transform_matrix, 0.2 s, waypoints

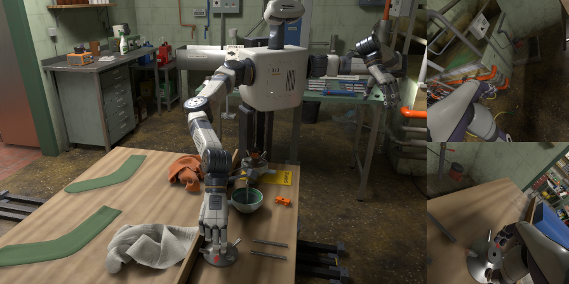R 722 -539 46, 0 0 -100, 91 -41 0, 53, tips 15 12 124, 23 79 125, 6 81 125, -10 40 66, -21 39 59. L 467 209 285, 0 0 -100, -100 0 0, 96, tips 15 12 123, 21 -106 124, 4 -106 125, -13 -107 122, -28 -104 102. Base. Camera 1374 -791 662, -86 31 -41, 35 94 -2
right matrix: 0.413 0.911 0.001 0.722 0.911 -0.413 0.000 -0.539 0.001 0.001 -1.000 0.046; gripper: 0.053; thumb: 0.015 0.012 0.124; index: 0.023 0.079 0.125; middle: 0.006 0.081 0.125; ring: -0.010 0.040 0.066; little: -0.021 0.039 0.059
left matrix: 0.001 -1.000 -0.001 0.467 -1.000 -0.001 0.000 0.209 0.000 0.001 -1.000 0.285; gripper: 0.096; thumb: 0.015 0.012 0.123; index: 0.021 -0.106 0.124; middle: 0.004 -0.106 0.125; ring: -0.013 -0.107 0.122; little: -0.028 -0.104 0.102
base: 0.000 0.000 0.000

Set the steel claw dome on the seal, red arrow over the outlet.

right matrix: 0.413 0.911 0.003 0.722 0.911 -0.413 0.000 -0.539 0.001 0.002 -1.000 0.040; gripper: 0.046; thumb: 0.015 0.015 0.124; index: 0.023 0.075 0.125; middle: 0.006 0.076 0.125
left matrix: 0.001 -1.000 -0.001 0.467 -1.000 -0.001 -0.001 0.209 0.001 0.001 -1.000 0.286
